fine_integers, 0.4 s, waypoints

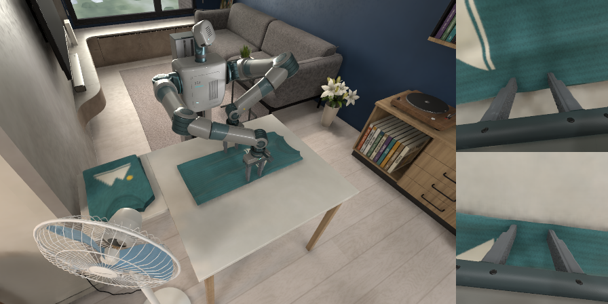R 669 13 18, 0 0 -100, 1 -100 0, 63. L 434 8 17, 0 0 -100, 0 -100 0, 63. Base. Camera 1298 -513 968, -62 36 -70, 47 88 3
66916,1322,1760,-31414,-115,-7,6252,43374,785,1658,31371,-42,26,6265,0,0,0

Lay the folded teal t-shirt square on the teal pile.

66894,1292,1472,-31433,-121,41,5552,43370,849,1379,31324,18,17,5566,8,-18,0
